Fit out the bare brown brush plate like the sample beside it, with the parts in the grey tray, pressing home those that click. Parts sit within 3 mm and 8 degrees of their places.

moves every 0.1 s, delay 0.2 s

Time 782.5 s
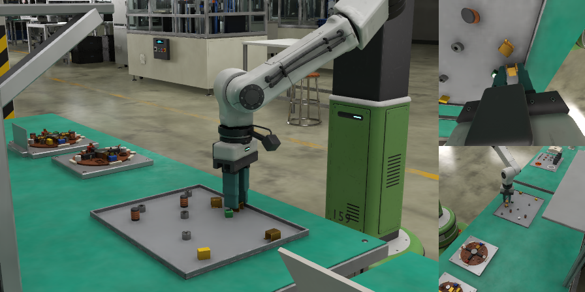C514 R505600509500600500553500585027e574496519

R500500500500500500473
hold
hold
hold
hold
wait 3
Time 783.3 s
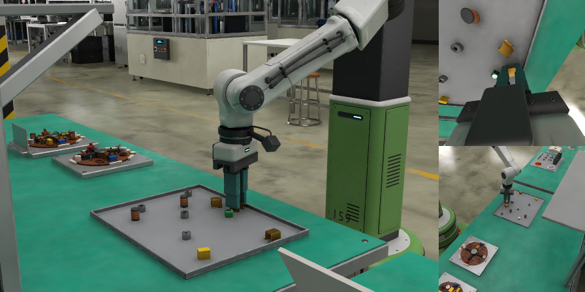C514 R505600509500600500553500585017e574496519

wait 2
R501490500
R499479501
R492470509500497500500
R484467520500493500500
R476473531500489500500
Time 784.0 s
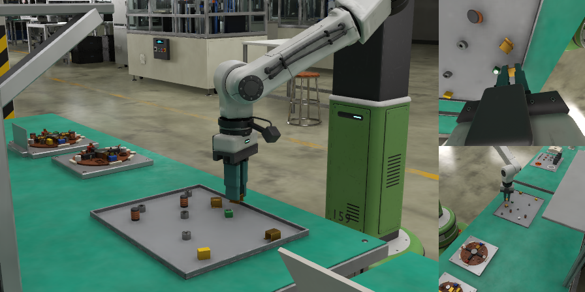C514 R505594510500600499553501585016e575494518

R469482538501486500500
R465490542501485500500e478530504
R464495544500485500500e473535507
R465498544500485500500e469536509
R465499543500484500500e466536512
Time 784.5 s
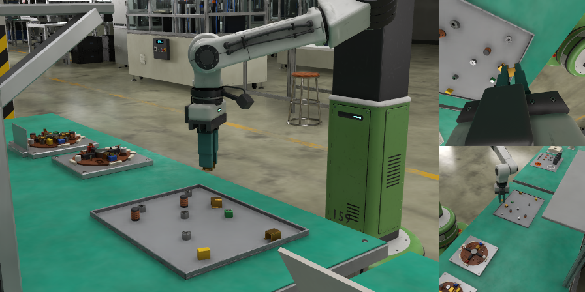C514 R490583529500600500532500595016e570499518

R464500543500484500500e464537516
R464500544500485500500
R465500544500485500500
R465500543500484500500
R465500543500484500500
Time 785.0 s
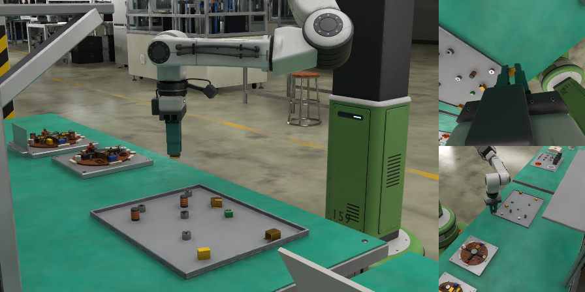C514 R470583552500600500503500600016e551519526

R465500543500485501500e462531538
R465500543500485501500e464528543
R464499543500485501500e464525548
R464499543500485500500
R466499541500485500500
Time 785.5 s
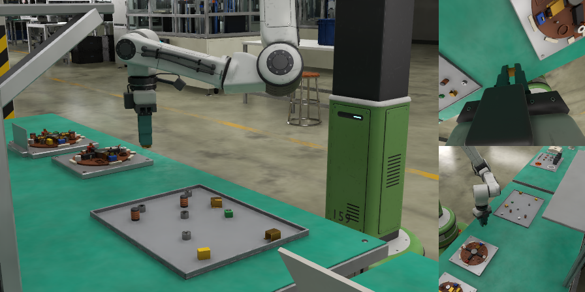C514 R451583576500600500474500596016e530536544

R476500531499489501500
R485500519499494501500
R488499511500495501500
R491501511500496500500e493501517
R491501512500496500500e486497492
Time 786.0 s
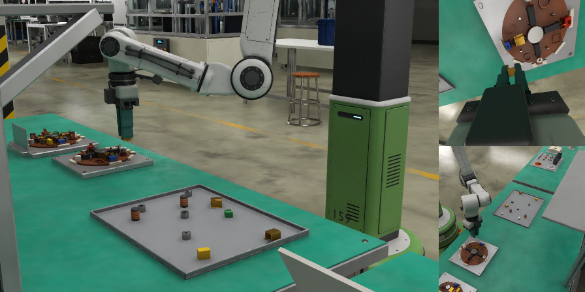C514 R437583592500600500455500589016e517544571

R489500512500496501500e481495482
R487501515500495501500e478494484
R482505522500492500500e472491488
R480510524500491500500e470491494
R487513516
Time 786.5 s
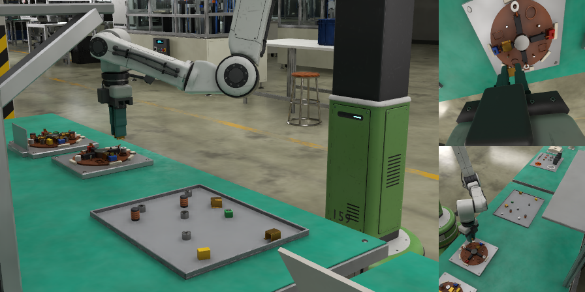C514 R431584600500600499446501584016e509543569

R496512506
hold
hold
R500500500
hold
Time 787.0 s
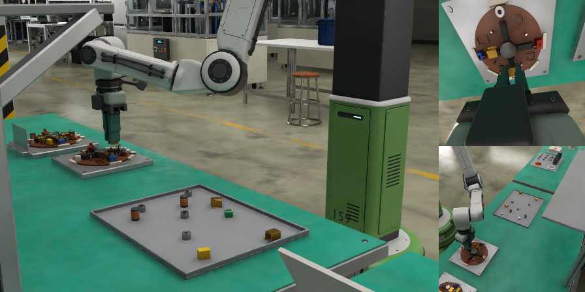C514 R427589606500600499441500581016e501541568

R500500500500499500500
R500502500
R501505500500499500500
R501506500
R500505500
R500505499
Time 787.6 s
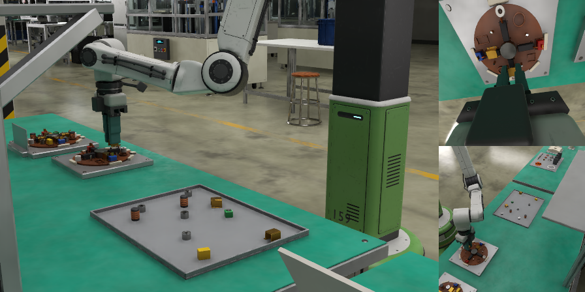C514 R427591606500600500440500580016e501541569

R500506499
R500506500
R500505500
R500505500
R500505500
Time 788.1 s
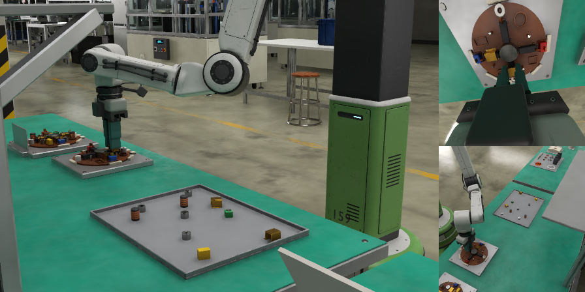C514 R427594605500600499440501580016e502541570

R500505501
hold
R500501500
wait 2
R500505500
R500509500
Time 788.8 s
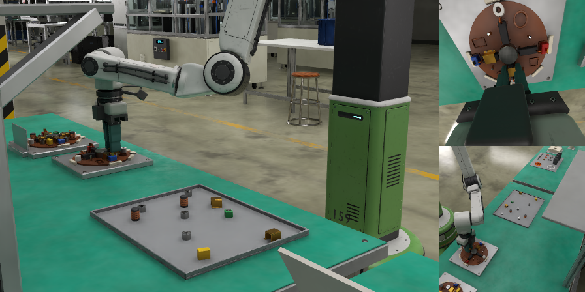C514 R427596605500600500440500580016e502541570

R500512500
R500513500
R500514500
hold
hold
hold
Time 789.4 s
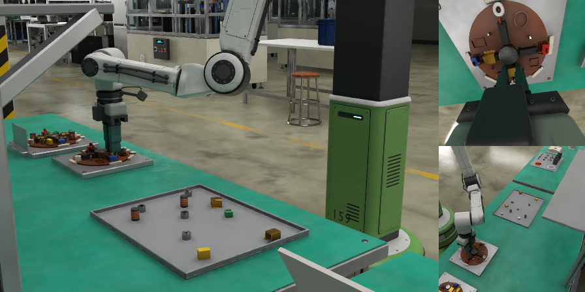C514 R427596605500600500440500580017e503541570

R500506500
R501502500500500500510
R501501500500500500504
hold
hold
R500500501
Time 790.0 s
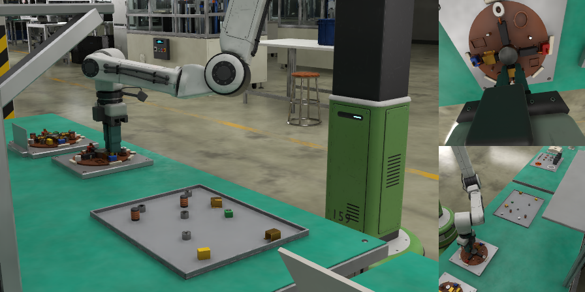C514 R427597605500600500440500580017e503542570

hold
hold
hold
R500490500
R501480498
R508473488e509502497
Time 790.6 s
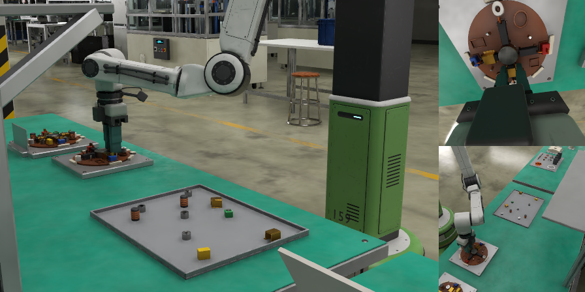C514 R427597605500600500440500580020e503542570

R516472478500500500507
R517480475e527508516
R515491478e529509535
R514496480e528507559
R515496479e522502565
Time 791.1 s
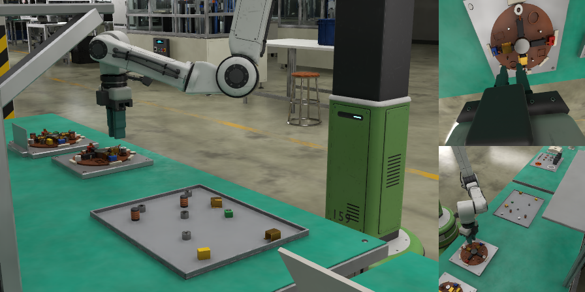C514 R432585598499600500440500580020e510544573

R519497473e517497558
R528500462e517496544
R533501455e516496530
R534501453e512497518
R534501453
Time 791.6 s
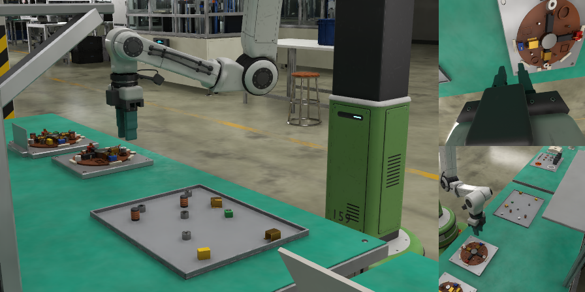C514 R442583583499600501440499580027e522544602

R533501453
R533501453
R533500453
R533500454
R532500454
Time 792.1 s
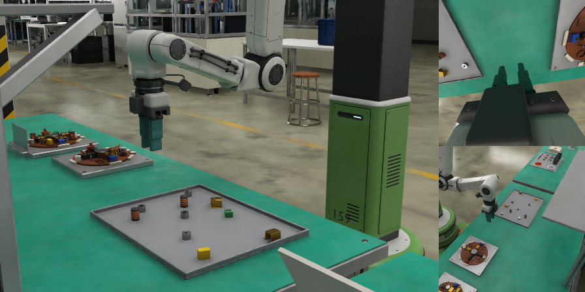C514 R460583558499600500440499580027e526544607

R532500454
R532500454
R532500454
R532500454
R532500454
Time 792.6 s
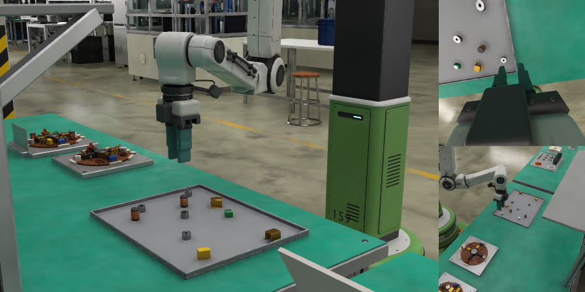C514 R477583533499600500440500580027e526545599

R532500454
R532500454
R532500455
R532499455
R532499454
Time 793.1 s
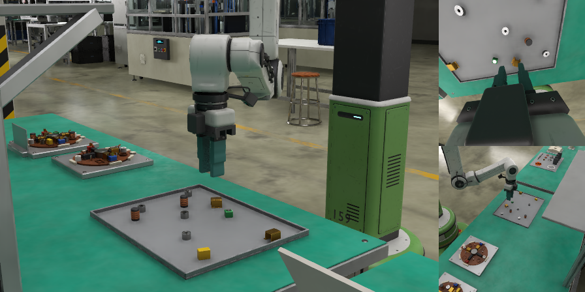C514 R495583508499600500440500580027e525546584

R532501454
R532504455
R529510458e509492466
R525517465
R517520477
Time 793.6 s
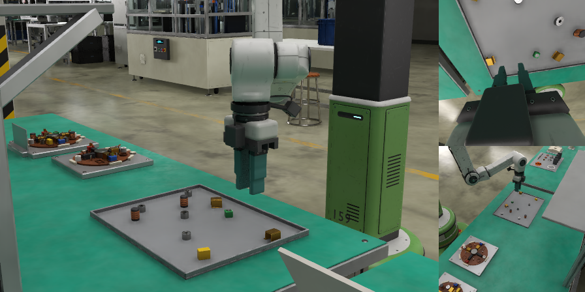C514 R512584483499600500440499580027e526543564

R507518490
R501513498
hold
hold
R500500500
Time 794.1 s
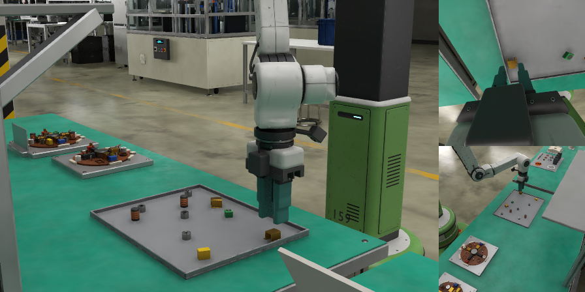C514 R520593472499600500440500580027e529541556

R500504500
R499508501
R499511501
R500512501
R500510500
